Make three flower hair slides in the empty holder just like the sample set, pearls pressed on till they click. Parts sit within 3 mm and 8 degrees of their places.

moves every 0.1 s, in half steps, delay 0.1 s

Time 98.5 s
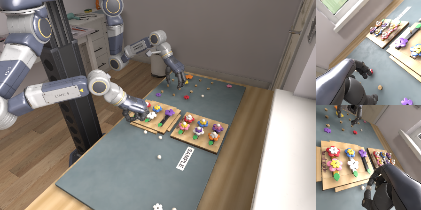C536 R477630408500600500596500529003t518534606i519558607m507545563r490543556l478542551e384587365 L520630478500600500426500567047t515484624i524422625m507422625r490460566l479461559e443619522

R498494572 L552498595500532500500
R498494570 L554498595500530500500e567486554
R498498566 L554500595500530500500e566478564
R498502558 L550502593500530500500
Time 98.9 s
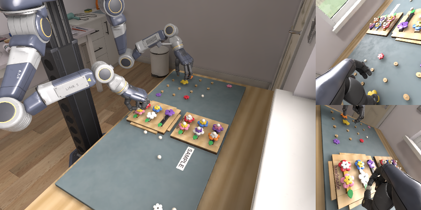C536 R477629424500600500596500529003t518534606i519558607m507545563r490543556l478542551e392592368 L532630499500600500444500583047t515484624i524422625m507422625r490460566l479461559e457616533

R499506546 L545504583500526500500
R498510532 L538508566500522500500
R497514514 L522516539500514500500
R498516502t501505498i501496499 L507520516
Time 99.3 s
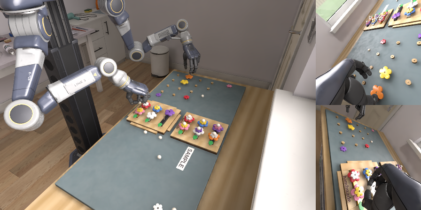C536 R477631433500600500596500529003t518534606i519558607m507545563r490543556l478542551e396596372 L542632516499600499460500592047t515484624i524422625m507422625r490460566l479461559e466611542

L500514504
hold
hold
hold
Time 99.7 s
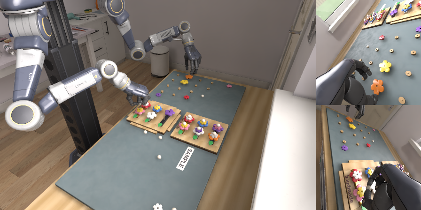C536 R477633433500600500596500529002t518534606i519558608m507545563r490543556l478542551e396596372 L542634517499600500461500592047t515484624i524422625m507422625r490460566l479461559e465611541

hold
hold
R496500498 L498498498
hold
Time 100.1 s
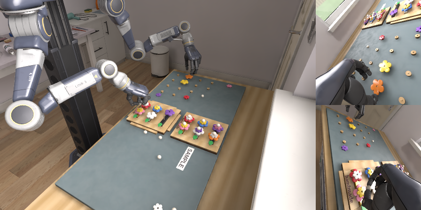C536 R477633433500600500596500529002t518534606i519558608m507545563r490543556l478542551e395596372 L542634517499600500461500592047t515484624i524422625m507422625r490460566l479461559e465611541

L496498498
R498500500
L498498500
R498502500 L498500500
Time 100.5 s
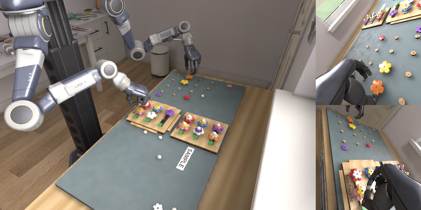C536 R477633432500600500596500529002t518534606i519558608m507545563r490543556l478542551e395596372 L542634517500600500461500592047t515484624i524422625m507422625r490460566l479461559e465611541

R496510502 L498510498
R494518502 L496522498
R494518502 L496530498
R496516500 L496532498t500495500i500505500m500505500
